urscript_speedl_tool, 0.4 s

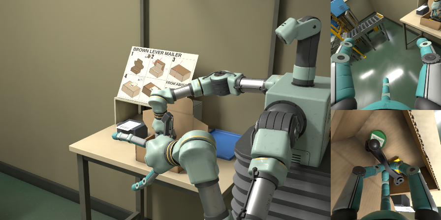R 9 771 1733, 13 97 20, -98 10 17, 11, tips 0 -12 144, 16 9 147, -10 4 145. L -65 471 984, -59 38 71, 73 -13 67, 142, tips 0 82 147, 71 -41 147, -71 -41 147. Base. Camera 1703, 0 33 94, 100 -1 0

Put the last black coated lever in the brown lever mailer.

speedl(in_tool([0.016, 0.006, 0.063, 0.00, 0.00, 0.00]), a=5) # right
rq_move(255) # right
set_thumb([0.000, -0.003, -0.001]) # right
set_index([0.000, 0.000, 0.000]) # right
set_middle([0.000, 0.000, 0.000]) # right
speedl(in_tool([0.000, -0.001, 0.000, 0.00, 0.00, 0.00]), a=5) # left
rq_move(0) # left
set_thumb([0.000, 0.000, 0.000]) # left
set_index([0.000, 0.000, 0.000]) # left
set_middle([0.000, 0.000, 0.000]) # left
set_base([0.000, 0.000, 0.000])
